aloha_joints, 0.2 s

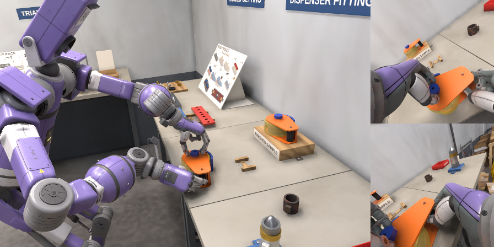R joints 76 50 -74 115 -9 -66 154, 589 -145 824, 66 52 -55, 62 -78 0, 8, tips 15 30 124, 15 62 125, 7 45 62, -10 43 56. L joints 99 6 -71 89 28 -102 83, 571 -56 877, 0 0 -100, -96 -27 0, 34, tips 15 -22 124, 24 -72 125, 7 -72 126, -10 -40 66. Torso joints 359. Camera 606 -928 1390, -6 91 -42, 100 3 -8
[1.724, 0.103, -1.242, 1.546, 0.491, -1.788, 1.440, 0.36, 0.015, -0.022, 0.124, 0.024, -0.072, 0.125, 0.007, -0.072, 0.126, -0.010, -0.040, 0.066, 1.320, 0.865, -1.300, 2.003, -0.158, -1.159, 2.689, 0.08, 0.015, 0.030, 0.124, 0.015, 0.062, 0.125, 0.007, 0.045, 0.062, -0.010, 0.043, 0.056, 0.359]

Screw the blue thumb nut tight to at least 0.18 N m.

[1.725, 0.102, -1.242, 1.545, 0.492, -1.788, 1.438, 0.26, 0.015, -0.026, 0.124, 0.024, -0.067, 0.125, 0.007, -0.066, 0.125, -0.010, -0.040, 0.065, 1.320, 0.865, -1.300, 2.004, -0.158, -1.158, 2.690, 0.00, 0.018, 0.053, 0.116, 0.019, 0.040, 0.117, 0.007, 0.045, 0.062, -0.010, 0.043, 0.056, 0.359]
